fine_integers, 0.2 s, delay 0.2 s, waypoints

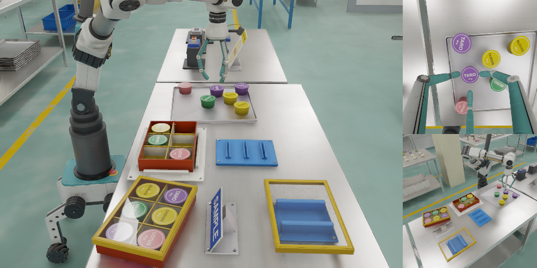R 548 -260 79, 0 -1 -100, -65 -76 0, 55, tips 0 -34 200, 29 17 200, -29 17 199. Base. Camera 317 -1563 598, 11 86 -50, 99 -13 -1
54752,-25960,7897,29444,-10778,43,5529,0,-3410,19975,2945,1691,19960,-2931,1737,19933,0,0,0

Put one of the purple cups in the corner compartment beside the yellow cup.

54752,-25960,6397,29478,-10761,66,5522,0,-3424,19975,2942,1681,19960,-2945,1754,19933,0,56,2
